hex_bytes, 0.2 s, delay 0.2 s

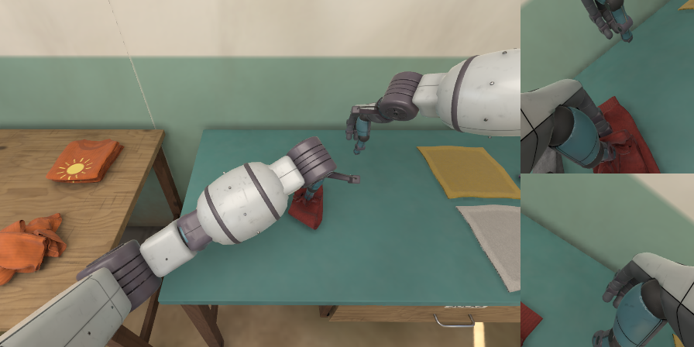R 302 513 641, 0 100 0, 1 0 100, 49, tips 21 23 153, 30 93 155, 5 93 154. L 149 590 502, 1 100 -1, -18 -1 -98, 1, tips 18 -44 154, 28 -65 155, 6 -65 155. Base. Head 0 46. Camera 1460, 0 72 70, 100 0 0

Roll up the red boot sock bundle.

7EA7FE80780080080095480080080080080080080080080080B78C8927F1802799FFF800800800800800800800800800800800800800800
